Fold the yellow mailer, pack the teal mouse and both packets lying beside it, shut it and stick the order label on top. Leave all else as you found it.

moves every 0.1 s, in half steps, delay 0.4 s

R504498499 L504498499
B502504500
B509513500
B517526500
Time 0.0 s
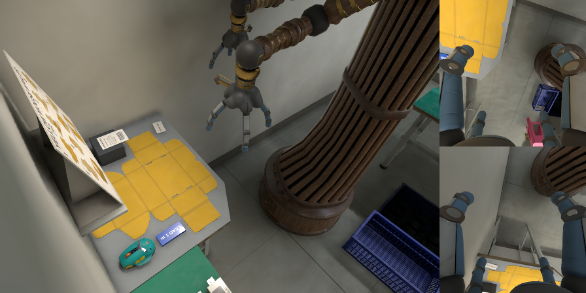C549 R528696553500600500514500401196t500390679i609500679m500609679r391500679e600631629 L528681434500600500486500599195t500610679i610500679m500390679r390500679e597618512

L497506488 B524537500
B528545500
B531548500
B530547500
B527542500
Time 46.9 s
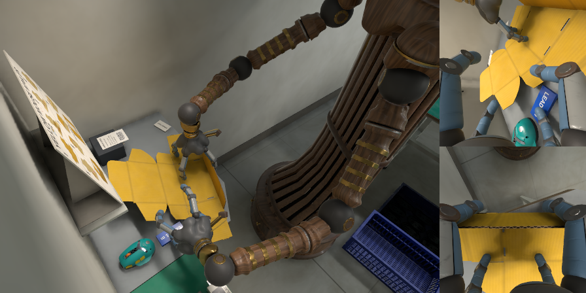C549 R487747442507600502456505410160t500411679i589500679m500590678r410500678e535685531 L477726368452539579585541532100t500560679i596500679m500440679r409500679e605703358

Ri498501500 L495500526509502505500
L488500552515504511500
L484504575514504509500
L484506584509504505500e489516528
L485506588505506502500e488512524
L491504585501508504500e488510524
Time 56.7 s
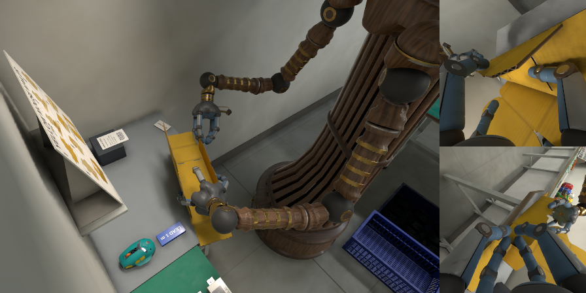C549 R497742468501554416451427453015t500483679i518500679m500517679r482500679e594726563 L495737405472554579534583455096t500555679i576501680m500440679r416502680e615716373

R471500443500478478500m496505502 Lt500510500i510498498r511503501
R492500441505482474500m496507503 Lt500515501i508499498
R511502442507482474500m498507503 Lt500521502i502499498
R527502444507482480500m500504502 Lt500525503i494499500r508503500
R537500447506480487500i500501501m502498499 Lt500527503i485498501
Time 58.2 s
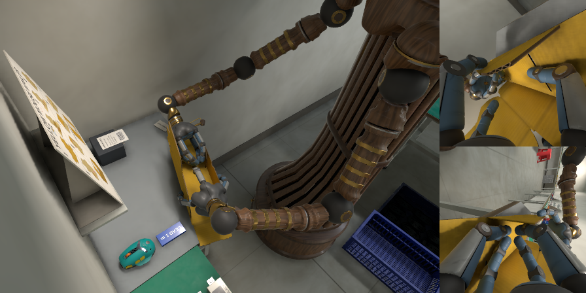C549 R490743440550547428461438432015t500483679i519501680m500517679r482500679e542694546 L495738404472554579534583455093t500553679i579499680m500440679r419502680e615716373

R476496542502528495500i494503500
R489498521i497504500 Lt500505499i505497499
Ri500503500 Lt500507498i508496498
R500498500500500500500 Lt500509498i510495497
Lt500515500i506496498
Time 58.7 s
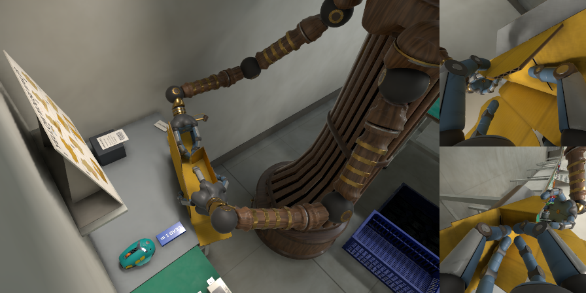C549 R481742451527548417441440446015t500483679i517497679m500517679r482500679e553704560 L495737405472555579534583455096t500556679i574502680m500440679r419505680e615716373

Lt500521503i498497499
Lt500523504i489499501
hold
R495500515502506499500 Lt500505504i492502502
R482498542506520493500 Lt500508506i491504503
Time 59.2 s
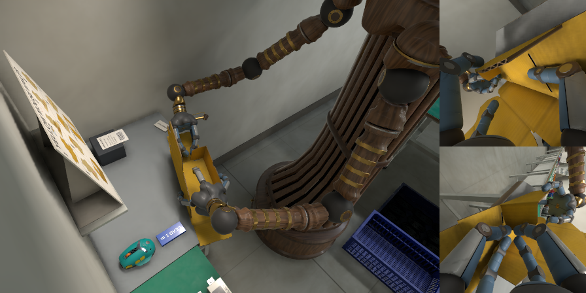C549 R480742451526548416440440447015t500483679i516500679m500517679r482500679e554704560 L495738405472554579533583456094t500554675i586498677m500440679r420503680e615717373

R473494562508530488500e527512541 Lt500507506i491506503
R471492567508534488500 Lt500513505i490506502
R469494557508534488500 Lt500521503i489505500
R465496535507532486500 Lt500527501i490501499
R461496515506532487500 Lt500525500i495497498
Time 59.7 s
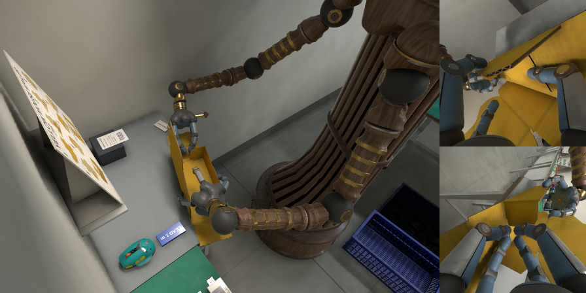C549 R477742457519550415433444452015t500483679i517500679m500517679r482500679e556705563 L495738405472554579534583455092t500552678i579500679m500440679r420503680e615716373

R460496503506534487500
R461496498506534487500
R460494496504534488500
R450496488504534488500
R431500471501530487500e457474478
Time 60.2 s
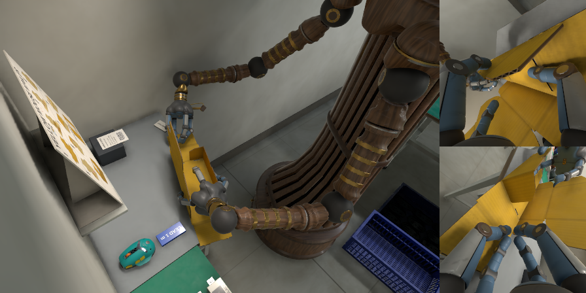C549 R467741468499554416414456473015t500483679i517500679m500517679r482500679e562708570 L495738405472554579534583455095t500555678i574504679m500440679r420505680e615716373

R429502455497520488500e440460468
R450504449495502493500
R476504449495486498500
R496504452494474500500
R522502463494470502500
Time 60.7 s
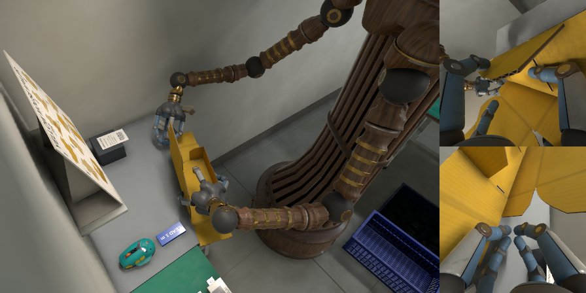C549 R451741463483558420405469498015t500483679i517500679m500517679r482500679e558706567 L495738405472554579533583455095t500555677i575502679m500440679r420505680e615717373

R552500490496472501500
R576498513497474503500
R588498517497474508500e534528527
R587502509494474513500t500499501e537532524
R577502493493476520500t500498501i501500500e537532513
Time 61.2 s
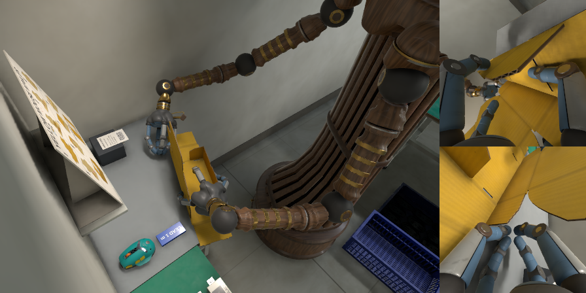C549 R450742451499554416406471482015t500483679i517500679m500517679r482500679e544696556 L495738405472554579534583455095t500555677i575502679m500440679r420505680e615717373

R562504478491478525500t500499501 Lt500507502i504496500r508500500
R543502466488480529500i504498502 Lt500509503i506494500r510502500
R528504450489490528500t500501500i505497503 Lt500513503i508493500r512503500
R518504431492504524500t500501499i507497503 Lt500519504i503493501
R513502428497512519500i506498503 Lt500524504i497496501
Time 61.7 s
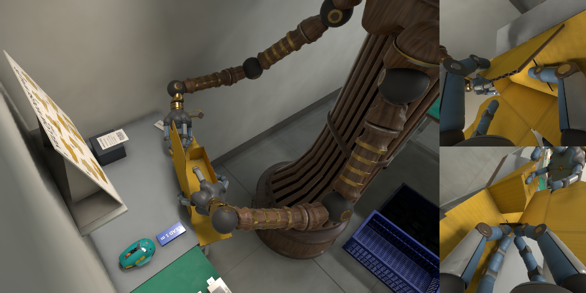C549 R471742453511551415417458464016t500482679i515501678m500517679r482500679e555705562 L495738405472554579533583455095t500555677i575502679m500440679r421505680e615717373

R507500446498512512500i503500501m502503501 Lt500529503i489500501
R501500470500508506500i499502499m503507503
R499500487501504502500i496502498m503510504
R499498498i496502498m501511504
R500496504500498500500t500499501m498510504
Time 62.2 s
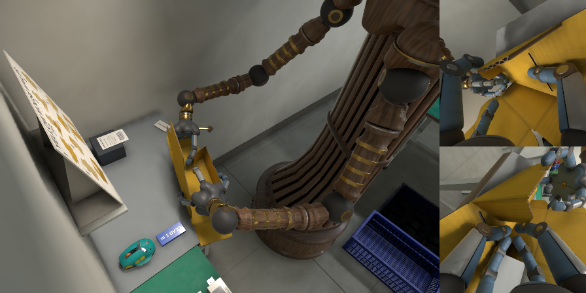C549 R476743436500547412429438467012t500483679i522498681m500514678r482500679e563712556 L495738405472554579533583455095t500555679i583496679m500440679r420506680e615716373

R502490510500490500500m495508503
R506478521500480500500m493504502
R507458529499474498500i499500500m492499499e455464516
R506434532499476498500t500501499m495492496e452460521
R504426542502482499500m499487494
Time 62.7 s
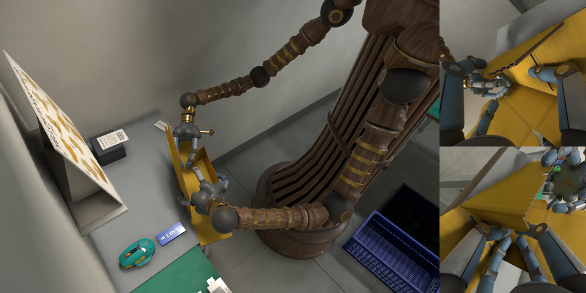C549 R477742436501547412430437466020t500482679i518500679m501522681r482500679e563712556 L495737405472554579534583455096t500556679i579497680m500440679r419507680e615716373

R502440559m506486493
R495466579502500499500m506496498
R491494596502508499500m504503502
R489510597502512499500m501507504e532514543
R490512584504512500500
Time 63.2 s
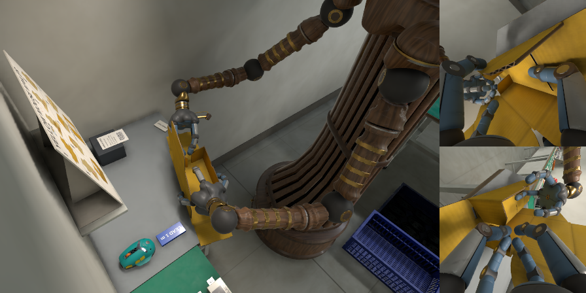C549 R479729444515548413437437454012t500483679i518500679m495514677r482500679e556706560 L495737405472554579534583455096t500556679i579497680m500440679r421507680e615716373

R492510557504508500500m500503501
R496504527
hold
hold
hold
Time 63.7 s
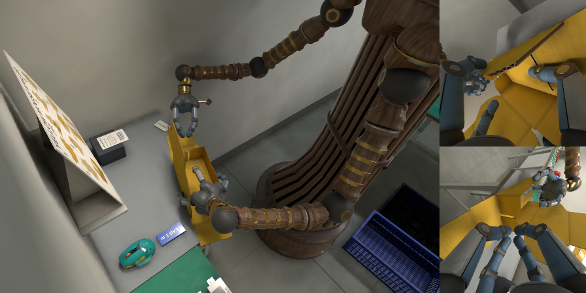C549 R475729468507550414433438459013t500483678i517500679m500516678r482500679e564710572 L495737405472554579533583455096t500556679i579497680m500440679r421507680e615716373

hold
R503508518500510500500
R504518537500522500500
R507524551500530500500
R507528555500534500500
R506530558500534500500
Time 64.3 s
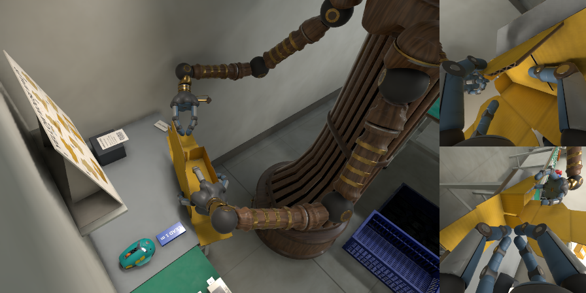C549 R475729469507550414433438458014t500483678i517500679m500517678r482500679e564709572 L495737405472554579533583455096t500556679i579497680m500440679r421507680e615716373

R506530558500534500500
R506530558500536500500
R506532558500536500500
R507542555498534501500
R509558550496530501500
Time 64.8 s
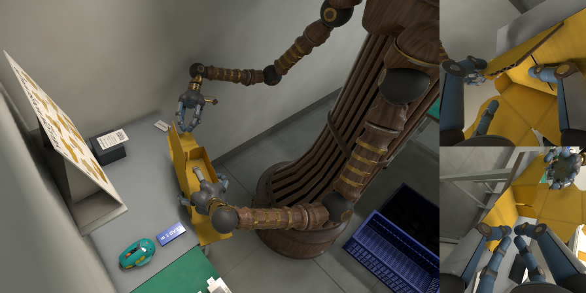C549 R476736483484550415424438478014t500483678i517500679m500517678r482500679e585721570 L495737405472554579533583455096t500556679i579497680m500440679r421507680e615716373

R513580538493520505500
R514594520491510506500
R510584492490502506500
R501560465491498506500
R493526445494490502500
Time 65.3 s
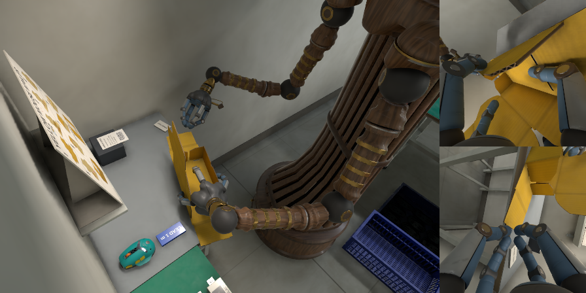C549 R476747499457548423422438505014t500483678i517500679m500517678r482500679e609731554 L495737405472554579533583455096t500556679i579497680m500440679r421507680e615716373

R488494438496484501500e456492552
R486464458498482501500e448486564
R488442485498480501500
R490436497500480500500
R491446499500482500500i500501499
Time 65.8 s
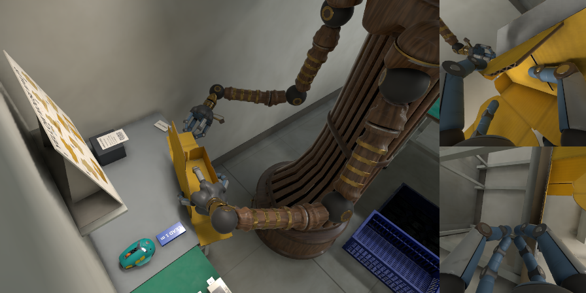C549 R477764492456538419425435510014t500483678i517500679m500517678r482500679e610731551 L495737405472554579533583455096t500556679i579497680m500440679r421507680e615716373

R496466500
R500486500498496501500
R502498499i501502500
Ri502502501
R501494497t500496500i504500501m500504500r497500500
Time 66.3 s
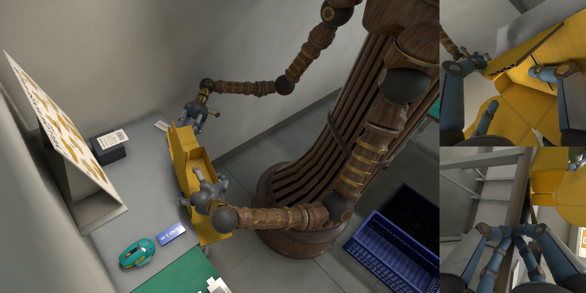C549 R474751488470538412425434497014t500483678i517500678m500517678r482500679e598727564 L495737405472554579534583455096t500556679i579497680m500440679r421507680e615716373

R502474488502498499500t500491500i511499501m500509500r491500500
R503450480504494499500t500486500i518499500m500514500r486500500
R502436467504486499500t500483501i525500500m500518501r483500501
R503436458504478500500t500482501i530501499m500519501r481500501e433468542
R503440454504472500500t500487500i527501498m500515500
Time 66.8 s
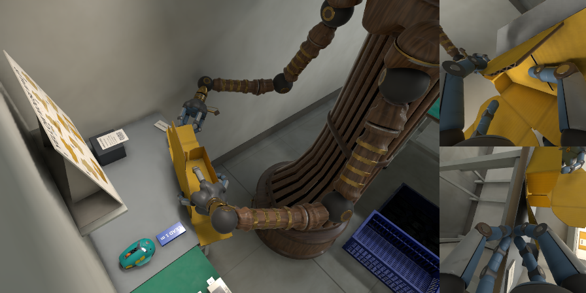C549 R474749487471537412425434497018t500481678i518500678m500518678r481500679e597727564 L495737405472554579534583455096t500556679i579497680m500440679r421507680e615716373

R504446451504468499500i520501499m500509500r491500500
R506454444504466499500
R506460439504464500500i504500501
R508468434504464500500i499500502
R510474434507468502500i495500502
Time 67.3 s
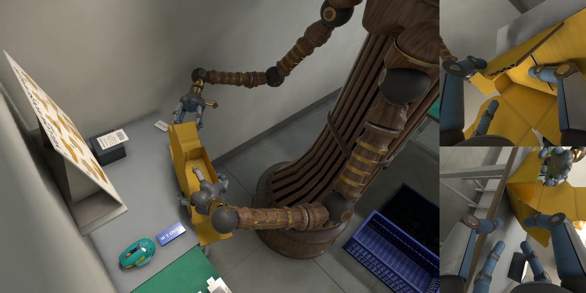C549 R475734477488541410426435480064t500458679i551500677m500541679r459500679e579718573 L495737405472554579534583455096t500556679i579497680m500440679r421507680e615716373

R512480437512472504500i493500502e420444478
R510486444519476505500i492501501e427444479
R510494453526484507500i492501501e438450479
R511500461530488510500i493501501e449454479
R511506468532492511500i494501501
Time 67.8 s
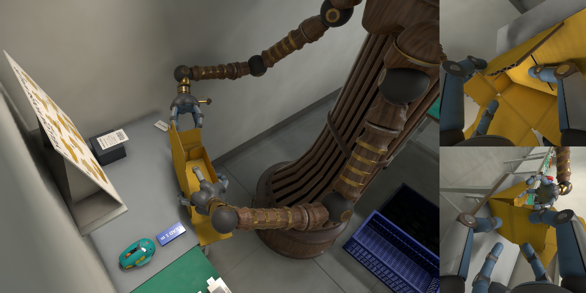C549 R478725460517547413437437454068t500457679i554500678m500543679r456500679e555703570 L495737405472554579534583455096t500556679i579497680m500440679r421507680e615716373

R509510473532496511500i495500500
R507512480533498513500
R506514487535500512500
R506518489535500512500
R506518489534500515500
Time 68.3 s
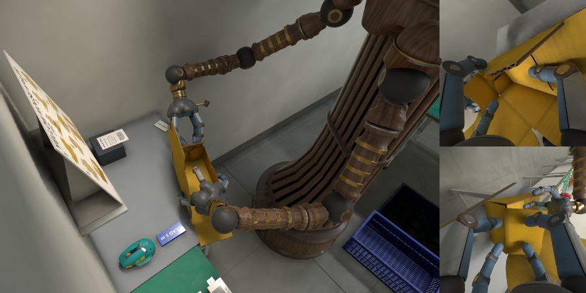C549 R481725450524567429448447433068t500457679i545501679m500544679r456500679e543693566 L495737405472554579534583455096t500556679i579497680m500440679r421507680e615716373

R505518490534500515500e467458470
R503518492533500513500i499498500
R503520492535500512500
R502522495536500514500i500498500
R500524496534500515500
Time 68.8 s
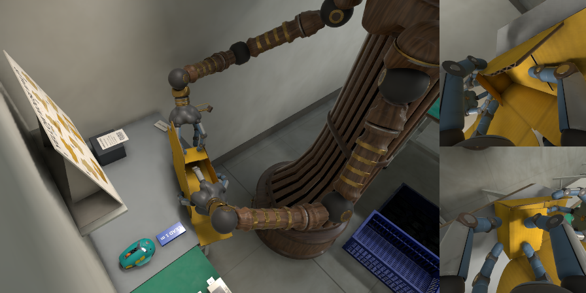C549 R482730447516587454454465418068t500457679i543502679m500544679r456500679e535683560 L495737405472554579534583455096t500556679i579497680m500440679r421507680e615716373

R498526501533500513500
R497524503528500511500i500498500
R496518501521500509500i500498500
R498510501511500506500i500498500
hold
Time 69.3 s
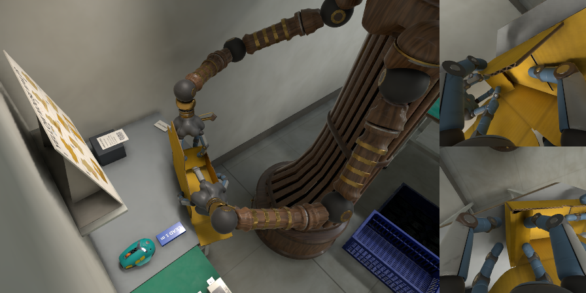C549 R482735446505598483457487411068t500457679i543501679m500544679r456500679e528673549 L495737405472554579534583455096t500556679i579497680m500440679r421507680e615716373

hold
hold
Rt500505500i499500500m500495500r506500500
R501500502
Rm500499500r506500500
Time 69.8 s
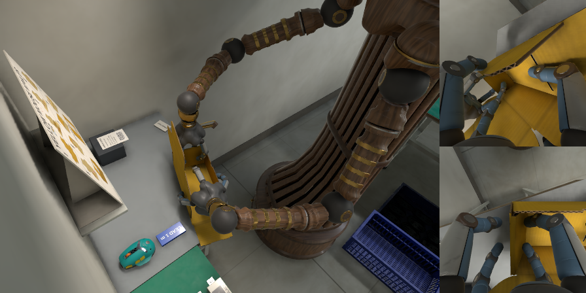C549 R481740446499600499457499410068t500457679i544500679m500544679r456500679e526670542 L495737405472554579534583455096t500556679i579497680m500440679r421507680e615716373

Rt500505500m500501500r506500500
Rr506500500
R501502502t500505500r506500500
Rt500505500r506500500
R501504502t500505500r506500500
R501504502t500505500r506500500
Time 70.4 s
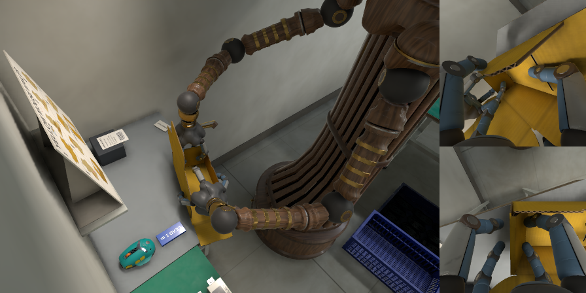C549 R481740446499600499457499410060t500463679i544500679m500543679r464500679e526670542 L495737405472554579534583455096t500556679i579497680m500440679r421507680e615716373

R501504502t500505500r506500499
R501504502t500505500r506500499
Rt500505500r506500500
R501504502t500505500r505500500
Rt500505500r505500500
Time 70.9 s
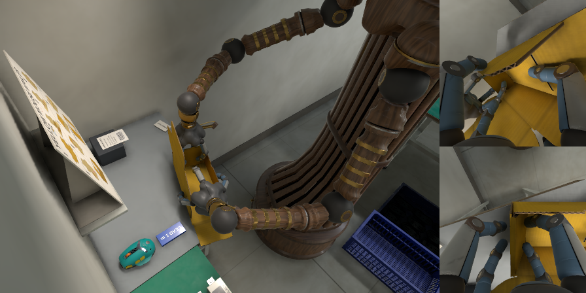C549 R481740446499600499457499410054t500470679i544500679m501543679r471500679e526670541 L495737405472554579534583455096t500556679i579497680m500440679r421507680e615716373

R501504502t500505500r506500500
R501504502t500505500r505500500
R501504502t500505500r506500500
R501502502t500505500r506500500
R501504502t500505500r501500499
